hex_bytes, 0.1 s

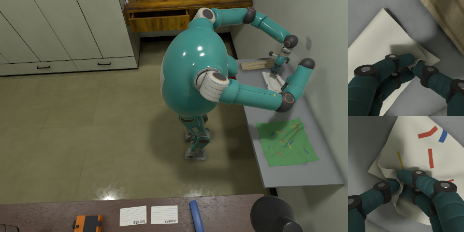R 640 977 748, -1 100 -1, -72 -1 70, 0, tips 0 -16 144, 12 -3 144, -12 -3 145. L 621 977 931, 0 100 -1, 68 1 73, 0, tips 0 15 143, 12 2 144, -12 4 144. Base. Camera 1840, -4 85 53, 100 5 0

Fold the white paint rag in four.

8128197DB800800800FFF8008008008008008008008008008007EE7ED800800800FFF800800800800800800800800800800800800
